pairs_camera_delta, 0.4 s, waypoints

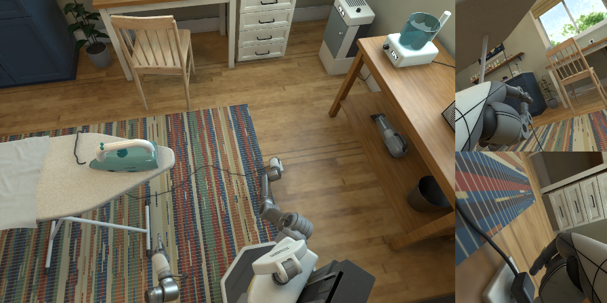R 369 101 2136, 48 16 86, -29 -90 33, 34, tips 13 16 134, 16 85 136, 7 47 80, -11 44 71. L -325 486 1443, -14 -19 97, 46 85 24, 0, tips 27 -85 103, 31 -119 131, 5 -44 70, -11 -41 63. Camera 1925, 0 -51 -86

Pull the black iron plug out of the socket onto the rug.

R: position x=+0 y=+3 z=+6 rotation rx=+0.0 ry=-0.3 rz=-0.4 grip=-1 thumb thumb_x=+0 thumb_y=+1 thumb_z=+0 index index_x=+0 index_y=+0 index_z=-1 middle middle_x=+0 middle_y=+0 middle_z=+1 ring ring_x=+0 ring_y=+0 ring_z=+0 | L: position x=+0 y=+0 z=+0 thumb thumb_x=+0 thumb_y=+0 thumb_z=+0 index index_x=+0 index_y=+0 index_z=+0 middle middle_x=+0 middle_y=+0 middle_z=-1 ring ring_x=+0 ring_y=-1 ring_z=+0
